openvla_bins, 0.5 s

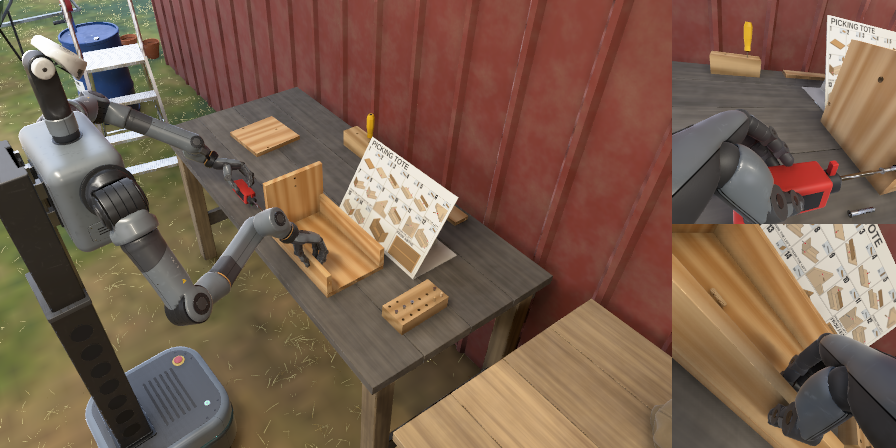R -77 115 1689, 16 87 47, 81 -39 43, 11, tips 17 33 123, 25 60 125, 6 60 124, -14 60 121. L -337 -137 1970, 42 91 -1, -82 38 -43, 32, tips 17 -23 123, 25 -69 124, 6 -73 124, -15 -72 121. Base. Camera 2048, -1 -76 -66

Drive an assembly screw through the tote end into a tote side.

128 129 128 128 128 128 1 128 128 128 128 128 128 128 128 128 128 128 128 130 129 126 128 128 128 45 128 128 128 128 128 128 128 128 128 128 128 129 128 128 128
